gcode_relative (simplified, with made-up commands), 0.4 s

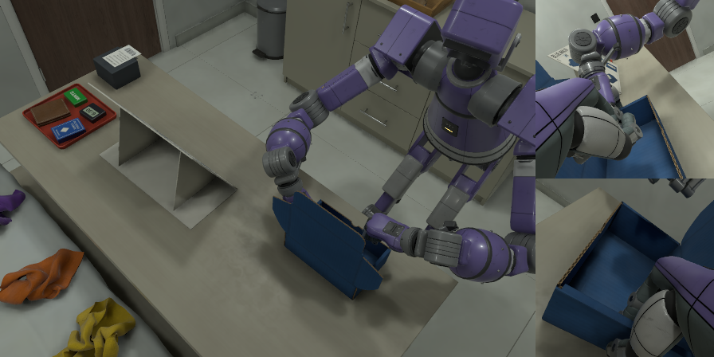R 527 -93 36, 0 0 -100, 1 100 0, 5, tips 15 21 124, 21 41 122, 6 42 123, -12 45 121. L 474 69 124, -6 -31 -95, -16 94 -30, 0, tips 35 -65 102, 21 -42 63, 6 -40 64, -10 -38 59. Base. Camera 1121 340 1121, -45 -45 -77, -73 69 3

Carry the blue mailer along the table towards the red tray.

T1 G91 G1 X0.0 Y0.0 Z0.0 A0.0 B0.0 C0.0 S0.0
T2 G91 G1 X29.5 Y40.8 Z2.6 A15.3 B-2.7 C-2.1 S0.0
